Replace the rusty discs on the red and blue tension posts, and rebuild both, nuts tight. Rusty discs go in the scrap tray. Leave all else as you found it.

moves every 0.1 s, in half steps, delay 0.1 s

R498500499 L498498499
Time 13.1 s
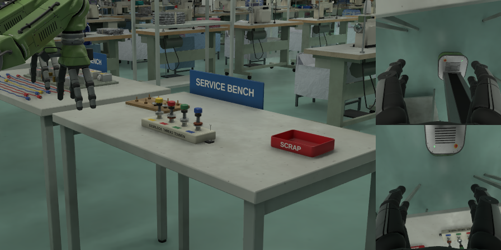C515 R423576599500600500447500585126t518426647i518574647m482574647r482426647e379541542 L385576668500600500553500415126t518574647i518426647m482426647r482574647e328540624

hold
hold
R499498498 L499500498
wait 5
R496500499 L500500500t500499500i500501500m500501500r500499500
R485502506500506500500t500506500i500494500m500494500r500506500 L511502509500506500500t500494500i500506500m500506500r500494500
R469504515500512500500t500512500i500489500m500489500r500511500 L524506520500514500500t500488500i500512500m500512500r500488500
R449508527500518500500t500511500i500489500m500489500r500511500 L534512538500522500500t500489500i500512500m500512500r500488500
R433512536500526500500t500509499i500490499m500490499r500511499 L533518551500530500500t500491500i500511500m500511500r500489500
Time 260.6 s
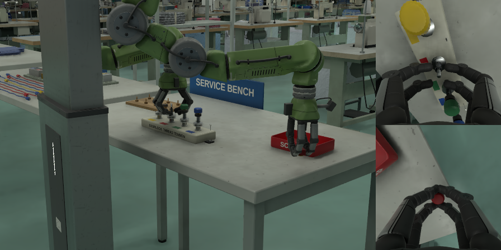C515 R575611590500600500522500402000t519497646i518504646m482502646r482496647e498547588 L486610691500600500594500533020t519518631i518482631m482482631r482518630e414555665

L500454500
L501444502500498500500t500502500i500497500m500497500r500503500
L511438509500496500500t500504500i500496500m500496500r500504500
L524440520500494500500m500496500
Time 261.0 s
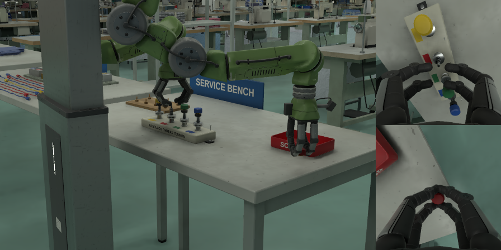C515 R575611590500600500522500402000t519497646i518504646m482502646r482496647e498547588 L487598692500600500594500535024t519520631i518480631m482480631r482520630e416551666

L551460540500490500500
L572482556500486500500
L583500564500484500500
L584508568500482500500
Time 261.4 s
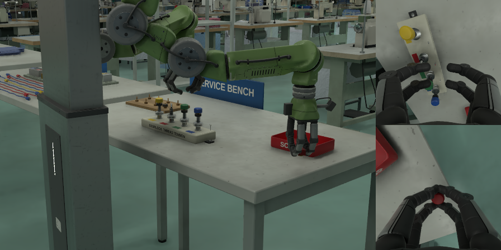C515 R575611590500600500522500402000t519497646i518504646m482502646r482496647e498547588 L500593702500600500590501543028t519522631i518478631m482478631r482522631e432549672

L573516573502480499500
L556520580501480498500
L521524588501480498500
L485524594501478498500
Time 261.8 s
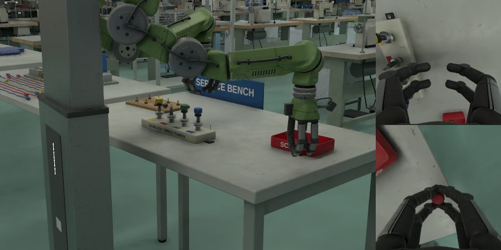C515 R575611590500600500522500402000t519497646i518504646m482502646r482496647e498547588 L512596716499600499584501554028t519522631i518478631m482478631r482522631e445550678

L460524593501478498500
L447524590504480499500
L439522586504482499500
L436522583502482499500
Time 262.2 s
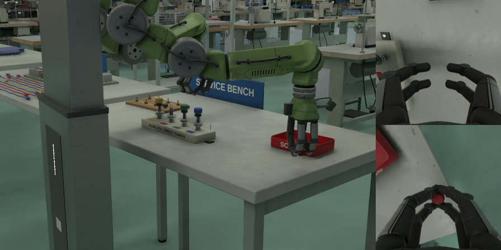C515 R575611590500600500522500402000t519497646i518504646m482502646r482496647e498547588 L502602738500600499574500567028t519522631i518478631m482478631r482522631e448553685

L434522581502482499500
L434522581502482499500
L435520579502484501500
L438520574502484501500
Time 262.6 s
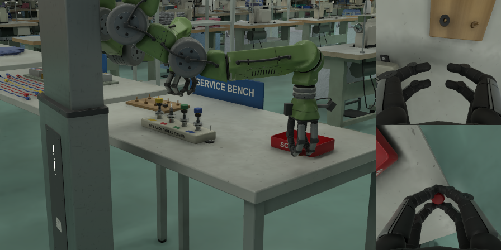C515 R575611590500600500522500402000t519497646i518504646m482502646r482496647e498547588 L490606755500600499565500576028t519522631i518478631m482478631r482522631e448555691

L445518563502486501500
L457516552502488499500
L470514533502492499500
L482514518
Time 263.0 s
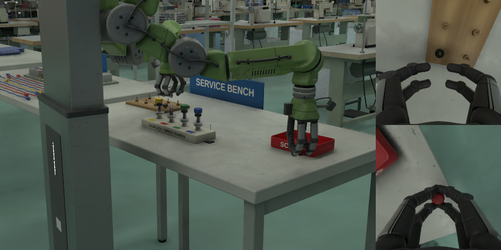C515 R575611591500600500522500402000t519497646i518504646m482502646r482496647e498547588 L481610766501600499559500581028t519522631i518478631m482478631r482522631e447555697

L491508507
hold
hold
hold
L499512498
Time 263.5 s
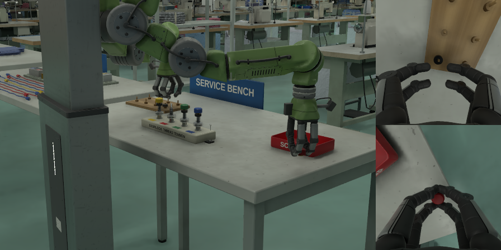C515 R575611591500600500522500402000t519497646i518504646m482502646r482496647e498547588 L480611767500600500558500581028t519522631i518478631m482478631r482522631e447556697

L499528496
L499540496
L499542498t500495500i500503500m500503500r500497500
L499536498t500493500i500509500m500509500r500492500
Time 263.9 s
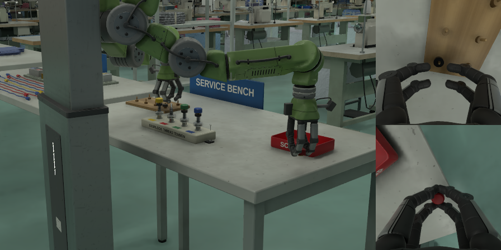C515 R575611591500600500522500402000t519497646i518504646m482502646r482496647e498547588 L480616767500600500558500581028t519522631i518478631m482478631r482522631e447557697

L499524498i500505500m500505500r500490500
L499510498i500505500m500505500r500495500
L498504499t500502500i500501500
Lt500500498i500505497m500504498r500499498
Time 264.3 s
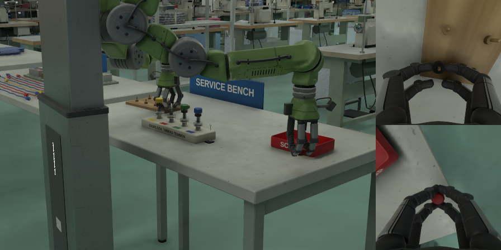C515 R575611591500600500522500402000t519497646i518504646m482502646r482496647e498547588 L480621767500600500558500581018t519517631i518483631m482484631r482514631e447559697

Lm500504498r500498498
Lt500497498i500506498m500504498r500496498
hold
L499498498i500504499
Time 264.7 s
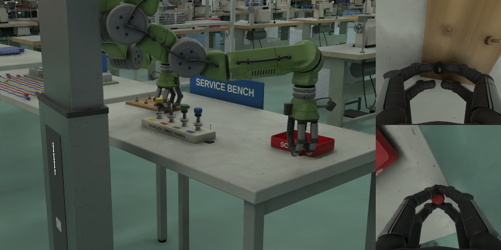C515 R575611591500600500522500402000t519497646i518504646m482502646r482496647e498547588 L480622767500600500558500581017t519518630i518485630m482489629r482511629e447559697

L499494498
L499488498
L498476499
L501462496
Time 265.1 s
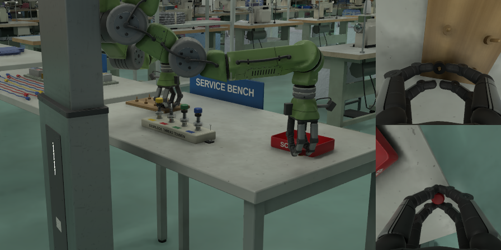C515 R575611591500600500522500402000t519497646i518504646m482502646r482496647e498547588 L480620767500600500558500581017t519518630i518485630m482489629r482510628e447559697

L510448485500502500500
L524440468500506500500
L542448444500512500500
L558460425498516501500
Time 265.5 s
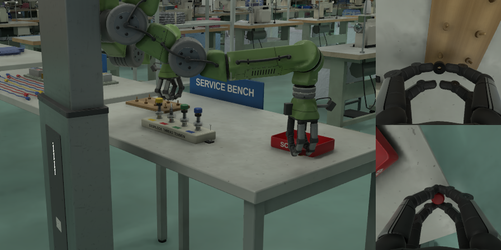C515 R575611591500600500522500402000t519497646i518504646m482502646r482496647e498547588 L483610762500600501561499579017t519518630i518485630m482490629r482510628e447556693

L565472415498518501500
L567476412498518501500
L568478412498518501500
L567478414498518499500
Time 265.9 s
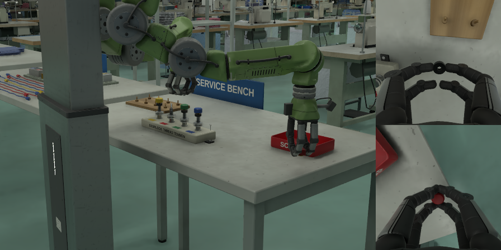C515 R575611590500600500522500402000t519497646i518504646m482502646r482496647e498547588 L497604745500600501570500571017t519518630i518485630m482490629r482510628e448554686

L567478412498520499500
L564478411498520499500
L552476406500520500500
L532476401498522501500
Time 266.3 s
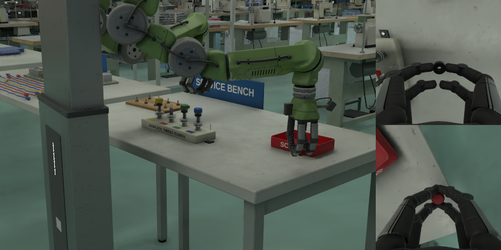C515 R575611590500600500522500402000t519497646i518504646m482502646r482496647e498547588 L509599729500600501578500562017t519518630i518485630m482490629r482510628e449552683

L493474402498522499500
L453476409498522499500
L425480419498520499500
L411486428498520501500
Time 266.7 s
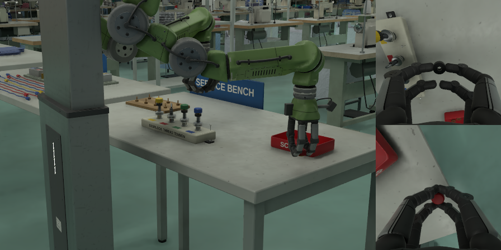C515 R575611590500600500522500402000t519497646i518504646m482502646r482496647e498547588 L507594707500600501588499547017t519518630i518485630m482490629r482510628e436549674

Re500498500 L407494431498520501500e406498460
L415504437498518501500
L437526454499512502500
L460544470499508502500
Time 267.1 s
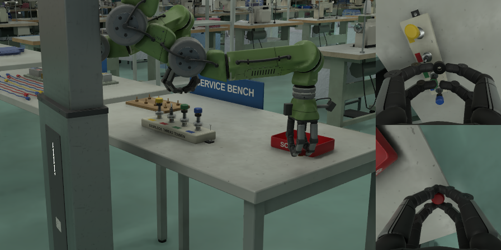C515 R575611590500600500522500402000t519497646i518504646m482502646r482496647e498546588 L489593694501600501593499536017t519518630i518485630m482490629r482510628e418549667

L482546487
L493534496
L498516501498500501500
hold
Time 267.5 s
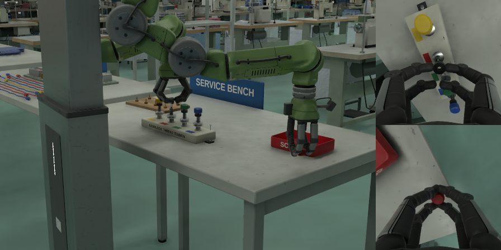C515 R575611590500600500522500402000t519497646i518504646m482502646r482496647e498546588 L486601691500600500594500534017t519518630i518485630m482490629r482510628e414552666

hold
hold
L498504499
L495506497
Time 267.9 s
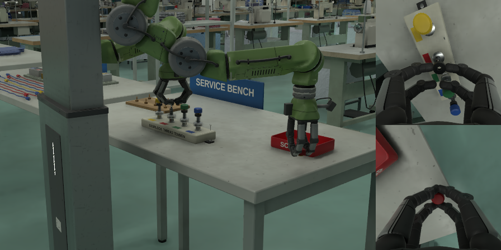C515 R575611590500600500522500402000t519497646i518504646m482502646r482496647e498546588 L486601691500600500594500533017t519518630i518485630m482490629r482510628e415552666

Re500498500 L496508499e498512499
L498508499
L498508501
L498512501t500498499
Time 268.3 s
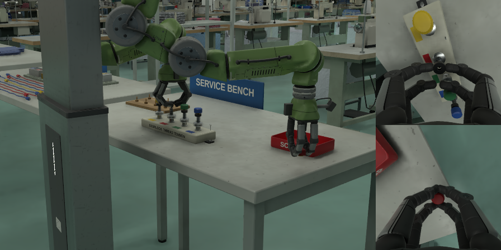C515 R575611590500600500522500402000t519497646i518504646m482502646r482496647e498546588 L486603691500600500594500533017t519518630i518485630m482490629r482510628e414553666

L498520501t500499500i500501500
L499524498t500501500i500499500m500499500r500501500
L498516499t500501500m500498500r500502500
L500506500t500502500i500498500m500497500r500503500
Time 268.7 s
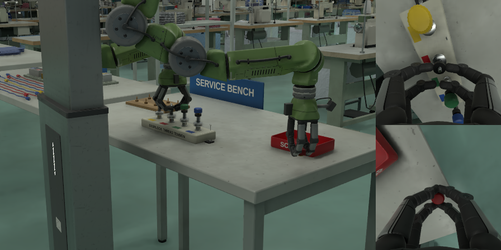C515 R575611590500600500522500402000t519497646i518504646m482502646r482496647e498546588 L486607691500600500594500533019t519519631i518484631m482489629r482511628e414555666

Lt500503500i500497500m500497500r500503500
L498500501t500505500i500494500m500493501r500507501
Lt500503500i500496500m500492501r500508501
Lt500501500i500497500m500493501r500507502
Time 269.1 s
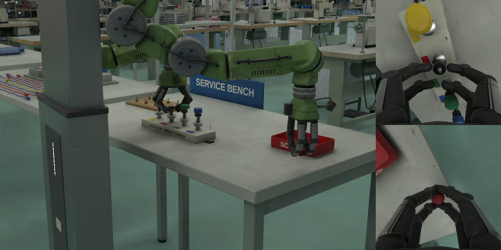C515 R575611590500600500522500402000t519497646i518504646m482502646r482496647e498546588 L486608691500600500594500533028t519523630i518479631m482483629r482517629e414555665

Lt500499500r500505501
R499496502e500488500 L498498501m500498501r500503501e498488501
R500484508500498500500e501490502 L498488501e500488500
R502470522502494499500e503500503 L500478500e502494501
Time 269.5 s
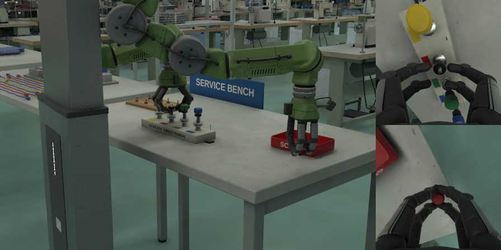C515 R575610591500600500523500403000t519497646i518504646m482502646r482496647e498545588 L486607691500600500594500533028t519522630i518478631m482479630r482522630e414553665

R507466554502484499500 L499466498
R511464584500474500500 L501454502
R515472604500470500500 L514446513500496500500
R513480611500468500500e533502528 L532444526500492500500
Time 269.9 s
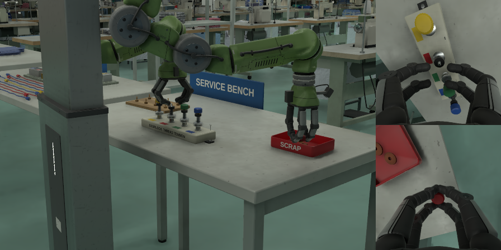C515 R577603606500600500538500407000t519497646i518504646m482502646r482496647e502544591 L487598692500600500594500534028t519522630i518478631m482478631r482522630e416551666

R499484613500464500500e525504528 L560460543500488500500
R480482612502462499500 L582480560500484500500
R455482604502462499500 L592494567500482500500
R436482595502462499500 L591500570500482500500
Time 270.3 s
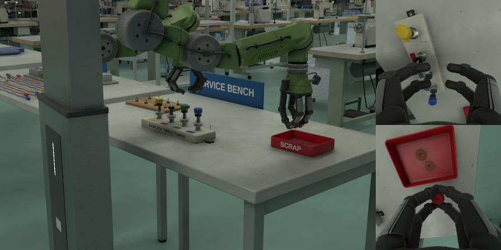C515 R574600630500600500561499421000t519497646i518504646m482502646r482496647e504544597 L502593703499600499590501544028t519522630i518478631m482478631r482522630e434549673

R420482585502462501500 L589502572502482499500
R414480577502464501500e471506506 L578504576501480498500e556498530
R410482571501464502500 L537506585501476498500
R407484568500466500500 L488508595502474499500
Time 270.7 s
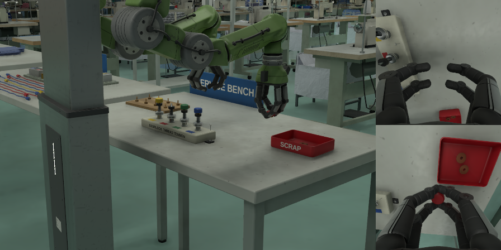C515 R557596647500600500580500440000t519497646i518504646m482502646r482496647e498544598 L517594719499600499582501557028t519522630i518478631m482478631r482522630e452547682

R404484565502466499500 L448508594502474499500
R401484561501466502500 L424510584501476498500
R399482562501468502500 L413508575501478498500
R401484561501468502500 L409506568502480499500
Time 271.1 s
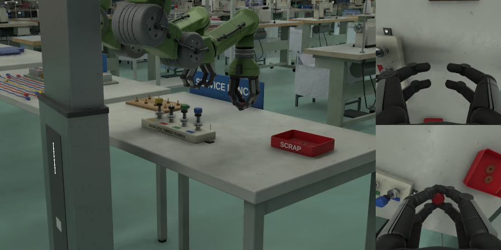C515 R540593659501600499591499458000t519497646i518504646m482502646r482496647e494543598 L506595735500600499573501569028t519522630i518478631m482478631r482522630e451548685

R403486561501466502500 L408506564502482501500
R403486561501466502500 L411506561502484501500
R403484561502468501500 L421506552502486501500
R403484561502468501500 L433504542502488501500
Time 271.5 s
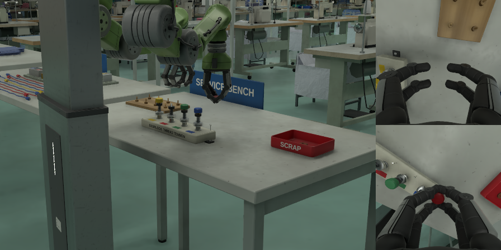C515 R517590674501600500599499484000t519497646i518504646m482502646r482496647e491541603 L486597750501600499562500578028t519522630i518478631m482478631r482522630e445549687

R403488561501466502500 L452502528501490502500
R401492561501466502500 L469502517501494502500
R403496561501468502500 L486500508
R408500557502468501500
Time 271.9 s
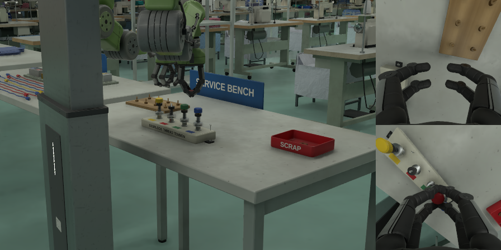C515 R497588688501600499600499508000t519497646i518504646m482502646r482496647e488540613 L479597755500600500559500581028t519522630i518478631m482478631r482522630e444550688

R426514546502474501500
R445526534502482501500
R470532519501490502500
R491530505 L499498496
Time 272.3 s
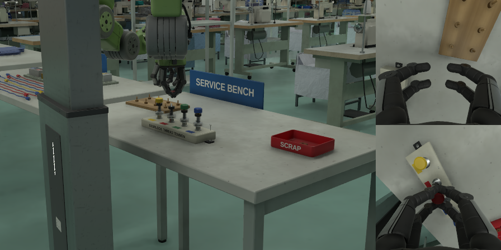C515 R484593696501600499597499522000t519497646i518504646m482502646r482496647e485541620 L479597755500600500559500581028t519522630i518478631m482478631r482522630e444550688

R499518498
R501506498502500501500
hold
hold
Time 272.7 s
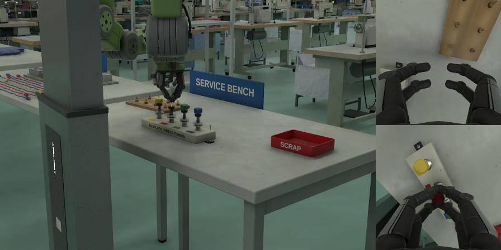C515 R484595696500600500597500523000t519497646i518504646m482502646r482496647e485542619 L479597755500600500559500581028t519522630i518478631m482478631r482522630e444550688

hold
R499498496
hold
L501498496
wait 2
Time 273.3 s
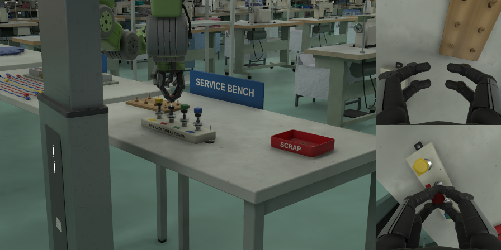C515 R484595696500600500597500523000t519497646i518504646m482502646r482496647e485542619 L479597755500600500559500581028t519522630i518478631m482478631r482522630e444550688

hold
R501502498
R501506496
R501508496
R501510496
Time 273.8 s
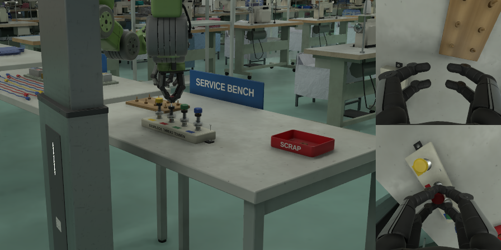C515 R485596696500600500597500523000t519497646i518504646m482502646r482496647e485543619 L479597755500600500559500581028t519522630i518478631m482478631r482522630e444550688

R501510498
R499510498
R499508498
R499508496
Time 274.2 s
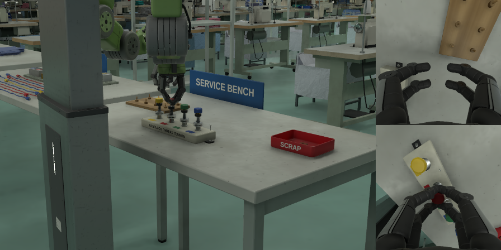C515 R485599696500600500597500523000t519497646i518504646m482502646r482496647e485544619 L479597755500600500559500581028t519522630i518478631m482478631r482522630e444550688

hold
Rm500492496r500510495
R499502498m500491496
hold
R499502498500502500500t499509495i500487493m500488494r500514493
R499502498500516500500t499515492i500478488m500479488r500522487
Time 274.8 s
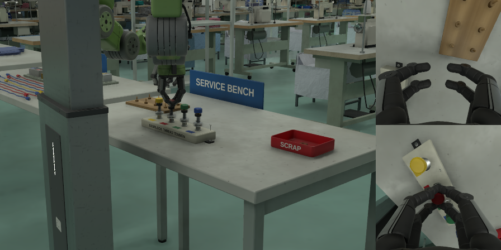C515 R485599696500600500597500523000t519497646i518504646m482502646r482496646e485544619 L479597755500600500559500581028t519522630i518478631m482478631r482522630e444550688

R499502498500536500500t499521487i500471481m500472481r500530480
R499502498500568500500t499523486i500468478m500469479r500532478
R499502498502598499500
R499500498502614499500r500533477
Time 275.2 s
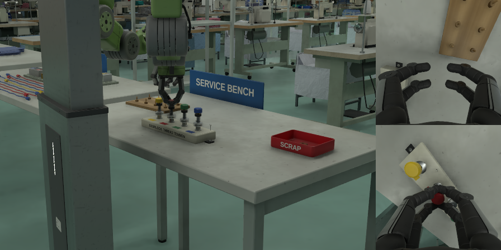C515 R485599696500600500599500488000t519497646i518504646m482502645r482496646e485546619 L479597755500600500559500581028t519522630i518478631m482478631r482522630e444550688

R499500498500618500500
R500502500500618500500t499523485m500469478
R500500500500616500500t499522486m500469479r500532478
R499500498500616500500t499523485i500467478m500468478r500533477
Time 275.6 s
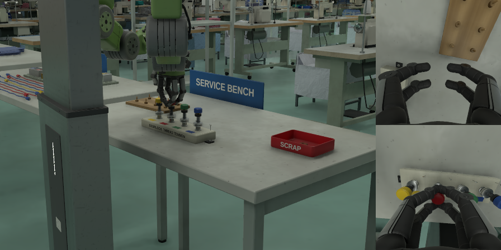C515 R485599695500600500557500418000t519497646i518504646m482502645r482496646e485550619 L479597755500600500559500581028t519522630i518478631m482478631r482522630e444550688

R500500500500616500500t499524484i500466476m500466476r500535475
R502500499500618500500m500467476
R502500499500618500500t499525484i500465475m500466475r500536474
R501500498500618500500t499525483i500463473m500465473r500537472
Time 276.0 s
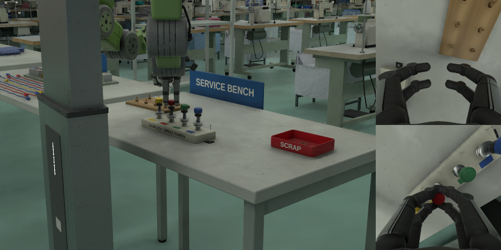C515 R485599695500600500478500402000t519498646i518504646m482502645r482496646e485554620 L479597755500600500559500581028t519522630i518478631m482478631r482522630e444550688

R501500498500616500500i500464474m500465474r500537473
R502500499500616500500t499525484
R501500498500616500500t499525483i500463473m500465474r500537472
R501500498500616500500t499524484i500464474m500465475r500537473
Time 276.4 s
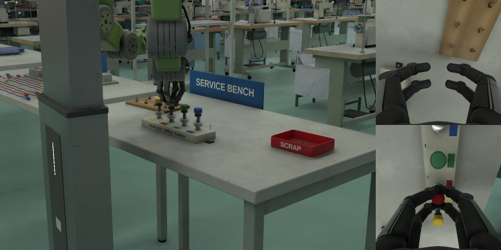C515 R485599696500600500413500451000t520498645i518504646m482502645r482495647e485557621 L479597755500600500559500581028t519522630i518478631m482478631r482522630e444550688

R501500498499616498500m500466476
R501500498500616500500i500463473m500465474r500537472
R501500498500616500500i500464474m500466475r500537473
R501500498500616500500t498523485m500467476
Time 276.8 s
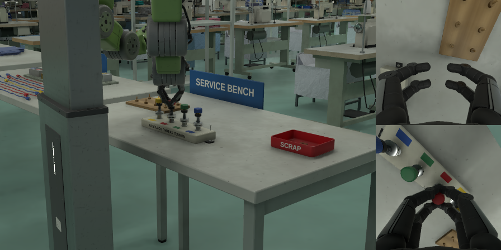C515 R485599696500600501405500532000t520498645i518505646m482502645r482495647e485560622 L479597755500600500559500581028t519522630i518478631m482478631r482522630e444550688

R501500498500616500500
R501500498500616500500m500466475e501504502
R501500498500616500500m500466476
R501500498500616500500i500464474m500467476r500537473e499496498 Le501520504
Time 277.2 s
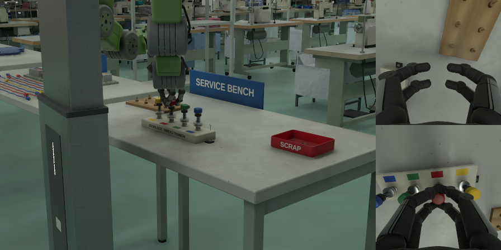C515 R485599696500600500460500592000t520499645i518505647m482502645r482494647e485562623 L479597755500600500559500581028t519522630i518478631m482478631r482522630e444549688

R501500498500616500500t499521487i500466476m500469478r500536475
R501500498500616500500
R499500498502612499500i500465475r500536474
R499500496502586499500t499514491i500474483m500478486r500527482
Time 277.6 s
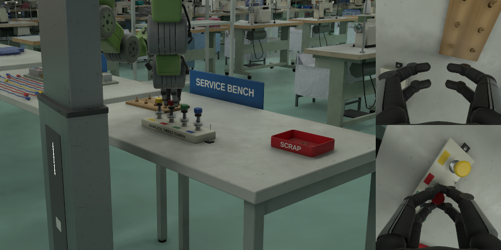C515 R485600696500600500541500591000t520499645i518506647m482501645r482494648e485563623 L479597755500600500559500581028t519522630i518478631m482478631r482522630e444552689

R499500496500554500500t499498498i500493494m500499497r500507494
R499498498500512500500t499487502i500507499m500513502r500492499
R499496498500474500500t499486502i500510500m500515502r500491499
R499494496500432500500t499486503i500512502m500515503r500489501
